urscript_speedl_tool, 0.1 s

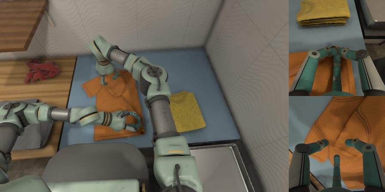R -205 667 520, -9 99 9, 66 13 -74, 47, tips 0 -32 146, 28 15 147, -28 16 147. L -29 687 259, 82 57 8, 36 -40 -84, 2, tips 0 10 143, 8 -4 142, -7 -4 142. Base. Camera 729, 0 86 52, 100 0 0

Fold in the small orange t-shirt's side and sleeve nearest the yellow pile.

speedl(in_tool([0.003, 0.002, -0.001, 0.00, 0.00, 0.00]), a=5) # right
rq_move(170) # right
set_thumb([0.000, 0.000, 0.000]) # right
set_index([0.000, 0.000, 0.000]) # right
set_middle([0.000, 0.000, 0.000]) # right
speedl(in_tool([0.000, 0.000, 0.000, 0.00, 0.00, 0.00]), a=5) # left
rq_move(220) # left
set_thumb([0.000, 0.000, 0.000]) # left
set_index([0.000, 0.000, 0.000]) # left
set_middle([0.000, 0.000, 0.000]) # left
set_base([0.000, 0.000, 0.00])
